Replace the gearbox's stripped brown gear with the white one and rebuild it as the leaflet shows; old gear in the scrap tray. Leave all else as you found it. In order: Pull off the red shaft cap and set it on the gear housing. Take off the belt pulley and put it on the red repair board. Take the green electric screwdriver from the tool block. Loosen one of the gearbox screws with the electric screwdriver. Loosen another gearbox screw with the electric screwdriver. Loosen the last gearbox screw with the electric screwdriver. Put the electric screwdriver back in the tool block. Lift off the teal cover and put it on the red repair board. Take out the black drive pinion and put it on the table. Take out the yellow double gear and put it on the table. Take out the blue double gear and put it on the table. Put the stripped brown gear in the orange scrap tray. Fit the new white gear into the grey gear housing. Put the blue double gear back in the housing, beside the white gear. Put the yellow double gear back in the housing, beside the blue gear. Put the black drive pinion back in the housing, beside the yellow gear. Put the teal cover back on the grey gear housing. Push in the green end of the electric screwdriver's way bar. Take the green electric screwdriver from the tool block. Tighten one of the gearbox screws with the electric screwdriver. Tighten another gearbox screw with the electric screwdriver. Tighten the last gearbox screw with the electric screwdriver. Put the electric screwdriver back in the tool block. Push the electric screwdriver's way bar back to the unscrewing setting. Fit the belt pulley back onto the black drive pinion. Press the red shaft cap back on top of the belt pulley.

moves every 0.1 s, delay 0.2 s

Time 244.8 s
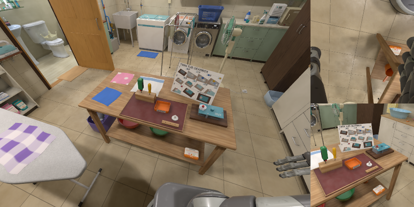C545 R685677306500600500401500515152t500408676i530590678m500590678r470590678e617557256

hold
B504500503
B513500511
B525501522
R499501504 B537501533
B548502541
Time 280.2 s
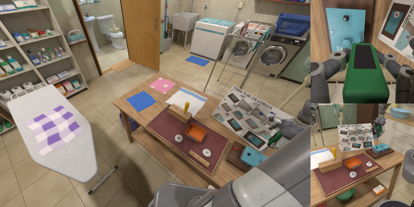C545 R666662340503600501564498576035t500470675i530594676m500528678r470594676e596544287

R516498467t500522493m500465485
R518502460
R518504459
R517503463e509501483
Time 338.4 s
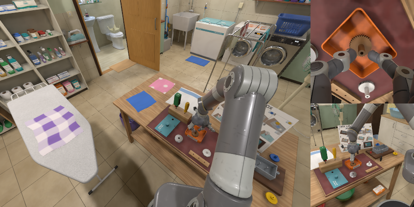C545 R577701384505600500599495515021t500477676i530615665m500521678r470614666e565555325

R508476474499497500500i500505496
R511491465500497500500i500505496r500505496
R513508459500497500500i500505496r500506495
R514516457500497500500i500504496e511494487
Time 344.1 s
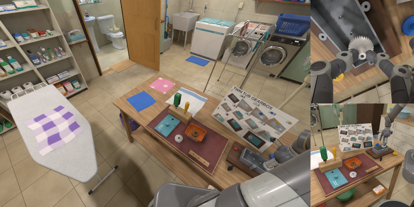C545 R670693320506600501596494526009t500482675i530594677m500515677r470595676e609553282

hold
R499507500
R500514500
R500516500
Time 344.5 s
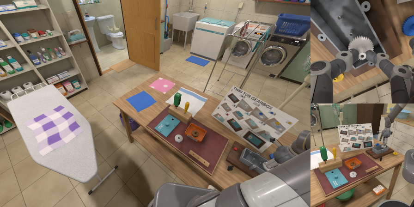C545 R670694320506600501596494526009t500482675i530594677m500515677r470595676e609553282

R500514499
R500509500
R500505500t500505498m500493497
R500503500t500502499m500497499
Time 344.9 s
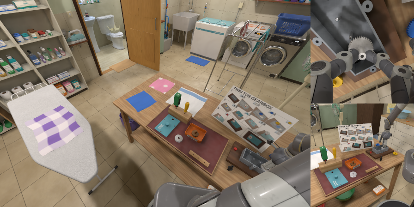C545 R670700320506600501596494526009t500482675i530594677m500515677r470595676e612556284

Rt500499500m500501500
Rt500498500m500502500
Rt500497500m500503500
Rt500497500m500503500
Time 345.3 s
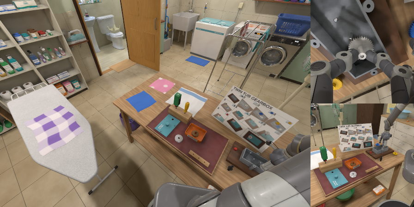C545 R670702320506600501596494526011t500482675i530594677m500516678r470595676e612557284

hold
R500499500t500498500i500513494m500503500r500512494
R500492500t500498500i500519489r500520489
R500483500i500523486m500502500r500520488
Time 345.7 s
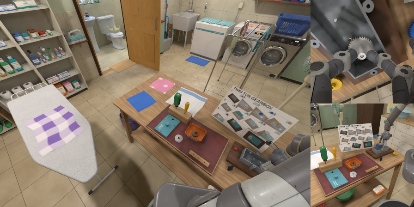C545 R670702320506600501596494526017t500478675i530595676m500519678r470595676e612557284

R501476500i500518487r500516489
R503473502i500512490r500511491
R513477509i500506495r500508493
R524484515i500505496r500505496
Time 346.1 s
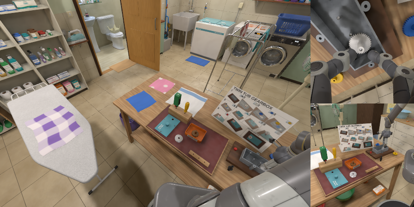C545 R670694320506600501596494526021t500477675i530620661m500521678r470618663e609554283

R532496521i500503497
R537505523i500503497r500501499e522528511
R537515523e525535513
R534522521e524538514
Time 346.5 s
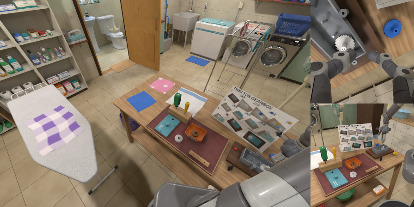C545 R681688328506600501596494526021t500477675i530622659m500521678r470625657e611556284

R529525519r500504496
R525524516r500505496
R519518512
R513512508
